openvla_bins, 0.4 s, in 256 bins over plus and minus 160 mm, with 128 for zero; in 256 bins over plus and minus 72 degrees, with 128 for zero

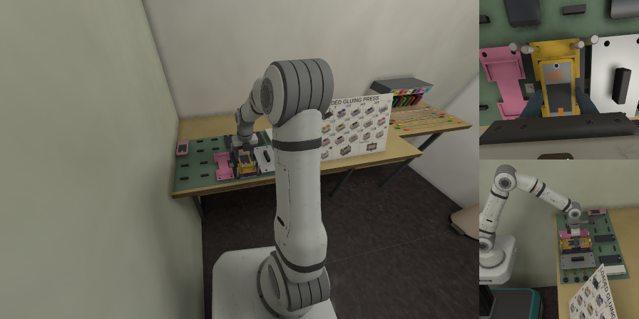R 23 -13 790, 0 70 72, 98 -15 14, 58. Camera 1456, 0 -70 -72

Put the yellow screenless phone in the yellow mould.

128 129 128 128 128 128 170
